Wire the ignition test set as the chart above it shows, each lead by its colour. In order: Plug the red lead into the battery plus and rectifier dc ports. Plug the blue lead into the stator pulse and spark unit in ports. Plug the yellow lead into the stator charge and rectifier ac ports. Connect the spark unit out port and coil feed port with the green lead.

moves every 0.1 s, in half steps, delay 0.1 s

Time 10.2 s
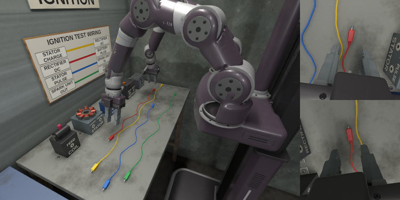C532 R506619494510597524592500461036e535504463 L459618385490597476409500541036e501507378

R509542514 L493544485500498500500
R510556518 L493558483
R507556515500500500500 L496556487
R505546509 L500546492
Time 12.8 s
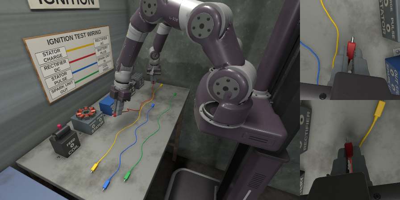C532 R507622502497597525600500509012e538505469 L463614402478596486434496575012e510503384

R502492508500464500500 L523504554505534503500
R502494508500466500500 L523502554504534501500
R502496508500466500500 L521502554504536501500
R502496506500466500500 L521504554504536501500
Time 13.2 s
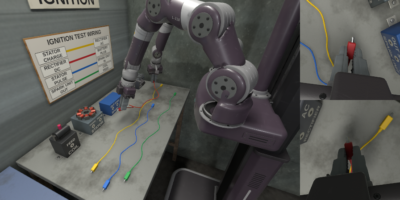C532 R507621504492597524595500532012e540504471 L467614413474596493453493588012e512503388

R502494506500466500500 L521504554504536501500
R502492506500464500500 L523502554504536501500
R502494508502464499500 L523502554504536501500
R502494508502466499500 L523502554506536500500
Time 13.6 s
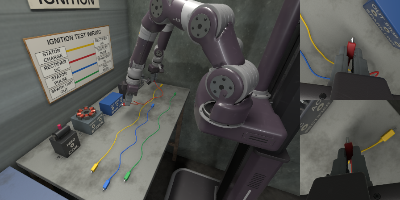C532 R507620506485597520581500558012e542502475 L472616426473596504482491598012e516505393

R502494506500466500500 L523500554506536500500
R502494506500464500500 L523502554504536501500
R502494506500464500500 L523502556504536501500
R504494505500464500500 L525502553506536498500
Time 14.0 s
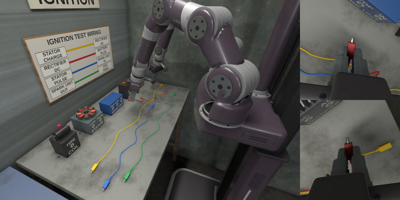C532 R507619508481597516564500577012e544501477 L477616439475596514508488599012e518506397

R502494506501464502500 L522502552506536498500
R488500510501466502500 L510508553504532499500
R475506514502472501500 L495514552504528499500
R469510516502482499500 L480514537504518499500
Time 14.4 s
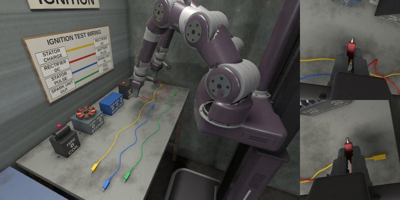C532 R506619510477597511545501589012e546502479 L480617449479595521530485594012e518509401

R470510511 L475512520
R483504505 L483506507
R496498499501500502500 L495500497500500500500
hold
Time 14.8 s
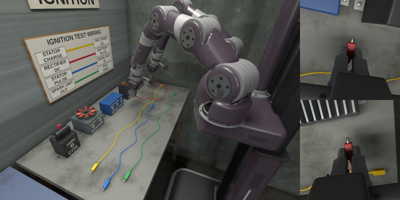C532 R500621513476597510538500592012e543507481 L476620455482595524537484591012e515514403

hold
hold
hold
hold
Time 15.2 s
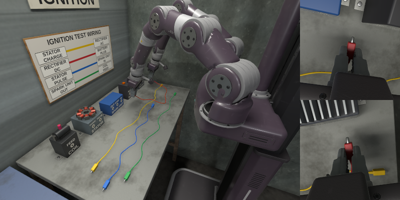C532 R501621513476597510538500592012e543507481 L476620455482595524537484591012e514514403

R501498496 L499498496
hold
hold
hold
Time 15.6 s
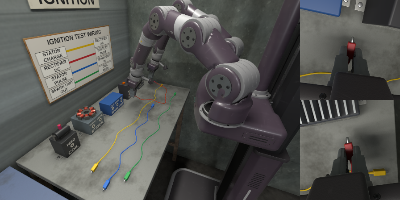C532 R501621513476597510538500592012e543507481 L476620455482595524537484591012e514514403

R493504485 L506504513
R484510474 L509512529
R476516463 L510518541
R471518461 L511518549
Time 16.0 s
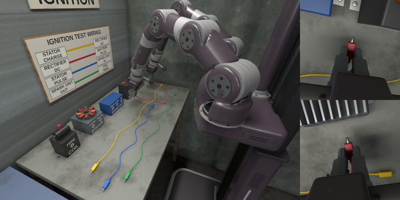C532 R498623509476597510538500592012e541508480 L477622459482595524537484591012e515517404

R469516468 L508516546
R470512478 L502512539
R474506491 L491508524
R480500502 L483502514
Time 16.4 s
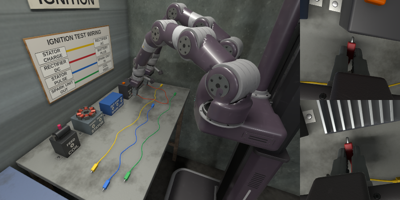C532 R491627504476597510538500592012e536512476 L477626469482595524537484591012e516527410

R483498505 L481500506
R485496505 L484498503
R483496505501500504500 L479496506503500503500
R478496509504500505500 L473496508504500507500
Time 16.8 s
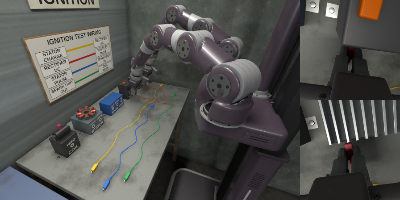C532 R489627504476597509538501592012e535514476 L475626470483596523538484591012e514530410

R470496511504500505500 L466496513
R466494513504500507500 L464498513504498507500
R466494513 L466498513
hold
